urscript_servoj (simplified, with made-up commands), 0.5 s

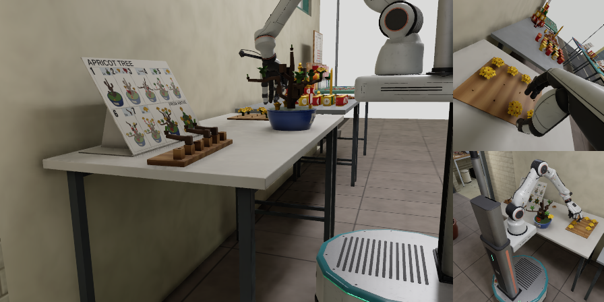R joints 15 36 104 -69 54 108, 601 -270 835, 4 0 -100, -8 -100 0, 70, tips 21 21 176, 33 112 178, 9 112 178, -14 57 94, -30 55 85. Torso joints 526. Base. Camera 70 1471 945, 39 -90 -19, -92 -39 -2
servoj([0.2541, 0.6214, 1.8090, -1.1985, 0.9345, 1.8776])
rq_move(124)
set_thumb([0.021, 0.021, 0.176])
set_index([0.033, 0.112, 0.178])
set_middle([0.009, 0.112, 0.178])
set_ring([-0.014, 0.057, 0.094])
set_little([-0.030, 0.055, 0.085])
set_torso([0.526])
set_base([0.000, 0.000, 0.0000])

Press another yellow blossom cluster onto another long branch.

servoj([0.2670, 0.6544, 1.7946, -1.2333, 0.8624, 1.9001])
rq_move(123)
set_thumb([0.021, 0.020, 0.176])
set_little([-0.030, 0.055, 0.084])
